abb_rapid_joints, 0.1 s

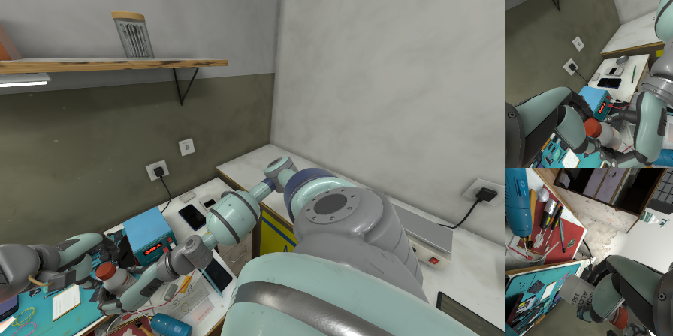R joints 53 55 -93 127 -22 -25 -8, 476 -66 165, 94 21 -27, -26 95 -18, 40, tips 15 16 124, 22 73 126, 3 71 126, -12 69 122. L joints 99 21 -107 111 -119 50 -125, 483 -64 240, 0 1 -100, -67 75 0, 45, tips 15 -17 124, 24 -76 125, 6 -77 125, -10 -40 66. Torso joints 470. Camera 96 -76 654, 42 -71 -56, -85 -52 1
T_ROB_R: MoveAbsJ [53.1,54.7,-93.3,126.6,-21.6,-25.5,-8.4], vmax, fine, tool0;
T_ROB_R: g_MoveTo 40.5;
T_ROB_R: Set_thumb [15.2,16.5,124.4];
T_ROB_R: Set_index [21.8,72.8,125.8];
T_ROB_R: Set_middle [3.1,71.0,125.7];
T_ROB_R: Set_ring [-12.4,68.9,121.8];
T_ROB_L: MoveAbsJ [98.8,21.2,-106.5,111.3,-118.9,49.6,-124.6], vmax, fine, tool0;
T_ROB_L: g_MoveTo 44.8;
T_ROB_L: Set_thumb [15.1,-16.9,124.4];
T_ROB_L: Set_index [23.8,-76.5,125.4];
T_ROB_L: Set_middle [6.5,-76.8,125.0];
T_ROB_L: Set_ring [-10.0,-40.3,65.9];
Set_torso [469.9];

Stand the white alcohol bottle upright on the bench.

T_ROB_R: MoveAbsJ [53.1,54.7,-93.3,126.7,-21.6,-25.5,-8.4], vmax, fine, tool0;
T_ROB_R: g_MoveTo 25.5;
T_ROB_R: Set_thumb [15.8,48.0,116.3];
T_ROB_R: Set_index [20.4,53.9,120.5];
T_ROB_R: Set_middle [4.3,59.4,122.5];
T_ROB_R: Set_ring [-12.6,65.5,121.0];
T_ROB_L: MoveAbsJ [100.3,21.4,-105.8,111.6,-116.8,50.2,-125.4], vmax, fine, tool0;
T_ROB_L: g_MoveTo 44.5;
T_ROB_L: Set_thumb [14.9,-17.0,124.4];
T_ROB_L: Set_index [23.7,-76.4,125.4];
T_ROB_L: Set_middle [6.5,-76.7,124.9];
T_ROB_L: Set_ring [-10.0,-39.8,65.6];
